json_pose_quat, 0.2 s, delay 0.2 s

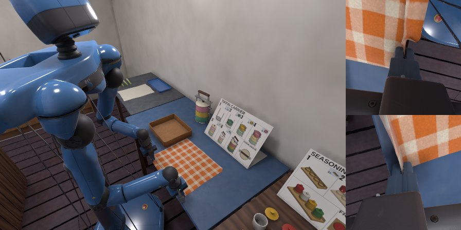R 402 -110 845, 21 12 -97, 84 48 24, 3. L 220 167 843, 13 7 -99, -86 -49 -15, 2. Base. Camera 403 -655 1749, -2 82 -57, 100 -1 -6
{"right": {"position": [0.402, -0.110, 0.845], "rotation": [0.061, 0.497, 0.859, 0.107], "gripper": 0.003}, "left": {"position": [0.220, 0.167, 0.843], "rotation": [0.064, -0.862, 0.502, -0.036], "gripper": 0.002}, "base": [0.000, 0.000, 0.000]}

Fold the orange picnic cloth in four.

{"right": {"gripper": 0.026}, "left": {"position": [0.220, 0.167, 0.842], "rotation": [0.061, -0.862, 0.502, -0.033], "gripper": 0.026}}
